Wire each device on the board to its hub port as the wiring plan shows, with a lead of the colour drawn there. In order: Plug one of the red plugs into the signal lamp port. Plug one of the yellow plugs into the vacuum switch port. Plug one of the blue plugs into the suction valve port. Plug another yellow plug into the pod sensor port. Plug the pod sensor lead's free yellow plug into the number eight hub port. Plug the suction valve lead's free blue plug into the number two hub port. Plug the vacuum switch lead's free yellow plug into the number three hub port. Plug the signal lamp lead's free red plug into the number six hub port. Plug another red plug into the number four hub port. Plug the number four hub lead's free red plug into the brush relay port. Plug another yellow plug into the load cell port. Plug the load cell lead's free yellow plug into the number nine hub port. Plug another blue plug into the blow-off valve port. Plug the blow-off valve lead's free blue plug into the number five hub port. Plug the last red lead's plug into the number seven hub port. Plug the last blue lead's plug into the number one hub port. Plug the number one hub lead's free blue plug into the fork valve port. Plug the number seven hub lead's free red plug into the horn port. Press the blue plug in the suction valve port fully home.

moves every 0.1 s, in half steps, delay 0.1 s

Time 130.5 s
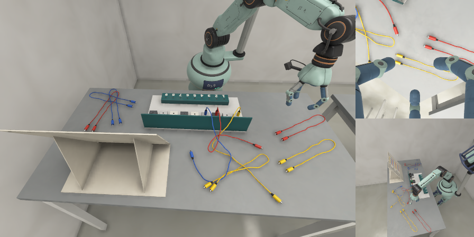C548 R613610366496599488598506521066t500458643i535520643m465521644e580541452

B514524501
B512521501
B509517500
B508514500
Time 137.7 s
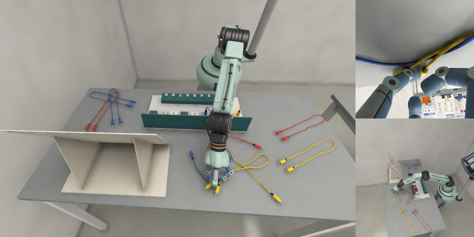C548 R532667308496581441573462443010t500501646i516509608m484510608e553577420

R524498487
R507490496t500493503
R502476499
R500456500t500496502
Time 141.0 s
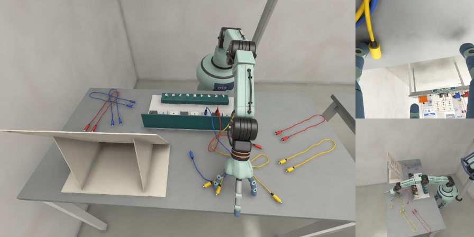C548 R547659295495581442572462442142t500418647i571541647m429541646e561587415

R525498489
R513490495
R504480499
R500466500
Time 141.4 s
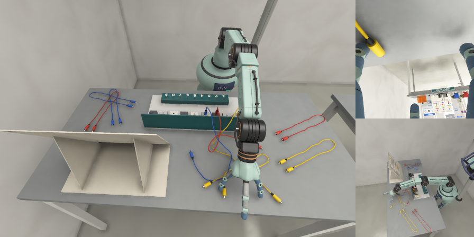C548 R551658293495581442572463442142t500418647i571541647m429541646e563589414

R498454500
R500452500
R500460500
R500476500
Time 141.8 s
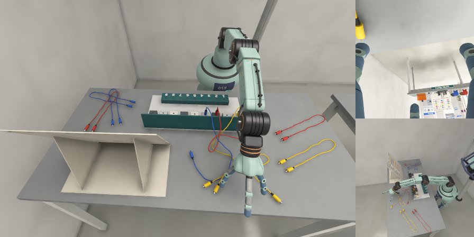C548 R551649293495581441572462442142t500418647i571541647m429541646e563585415

hold
hold
hold
hold
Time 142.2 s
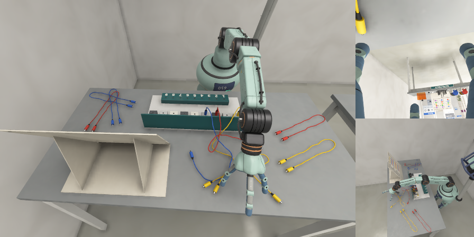C548 R551647293495581441572462442142t500418647i571541647m429541646e563584416

hold
R500492500499510494500t500505500i496498500m504498500
R499484504500520490500t500512500i489494500m511494500
R496482507500530484500m510494500
R496484509498538481500t500509499i491495499m510495499
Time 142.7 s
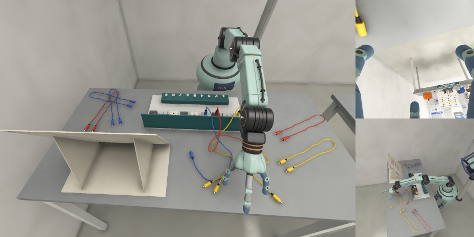C548 R551644294493581442561457433127t500428647i561535647m438536647e564582416

R493486511499544479500t500506500i490495500m510494500
R493490515497548477500t500506500i490494500m510494500
R492494517496550474500t500506500i489494500m511494500
R492494519496550474500t500507500i490494500m510494500
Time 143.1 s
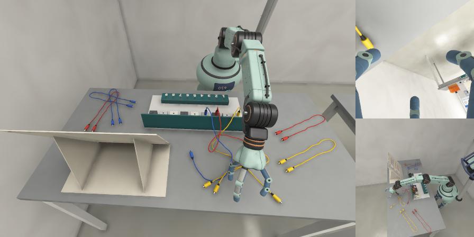C548 R549642297488582443531449420106t500435647i551530647m448530647e565579417

R492496519495550476500t500507500i490494500m510494500
R490498518495550478500t500508500i490494498m510494498
R490500518493550476500t500509500i490494494m510494494
R490502518491550475500t500509500i490494490m510494490
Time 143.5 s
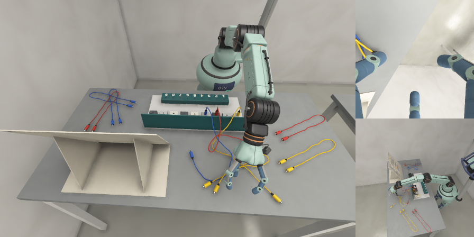C548 R547642301482582446490444418081t500445647i539523645m461522645e566573419

R489502520489550477500t500509499i489494488m511494488
R489502520489548477500t500511495i490494492m510494492
R490506518489548477500t500512491i491494496m510495496
R490508518489548477500t500512488i492495499m508495499
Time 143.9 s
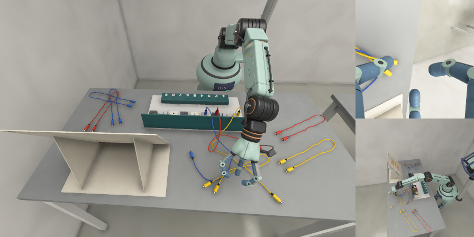C548 R545642305477582447452443433051t500458644i526515633m474515633e566568421

R490510518489548477500t500512490m505497499
R489510520487548476500t500509495m503498500
R489512520485548476500t500507498
R488514518485548476500t500505500
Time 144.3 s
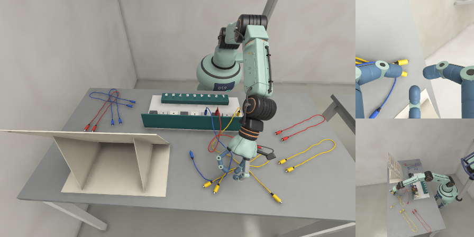C548 R542644309472581449423449461032t500472633i519511633m481511633e567565423

R488520518485548476500t500505500
R488522516485546478500i499500499m501499499
R489526512485542478500t500504499i496498498m504498498
R490530510486536480500t500501500i499500500m500500499
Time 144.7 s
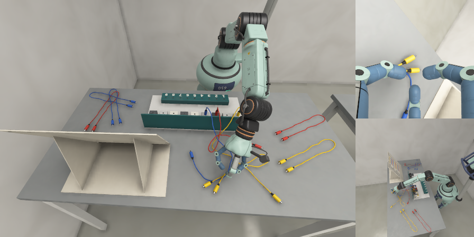C548 R539649313468580450408461496027t500478633i518511632m482510632e567564424

R489536504491526488500i501500501m499501501
R492538500496514493500m498501501
R496526499499506498500
hold
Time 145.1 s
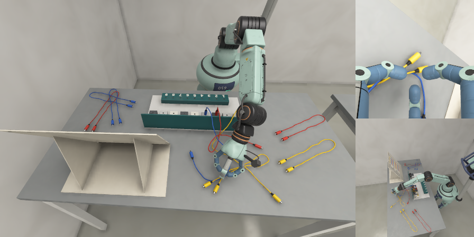C548 R537656313467580450406470514026t500479633i518510633m482510633e566567422

hold
hold
R485510474
R469520446500502498500
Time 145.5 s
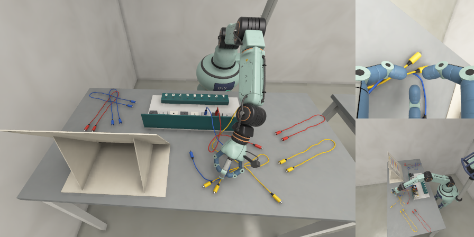C548 R537656313467580450406470514027t500479633i519510633m482511633e566567422

R464526434
R466526435
R474522451
R482522463
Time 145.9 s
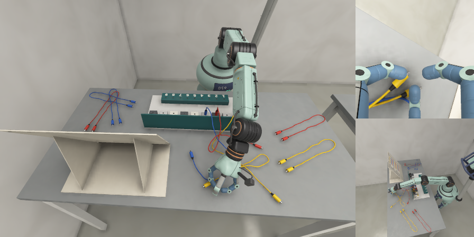C548 R530662300467581451406471515027t500479633i519510633m482511633e562588415

R489518475
R494522490
R499520498
R503512507
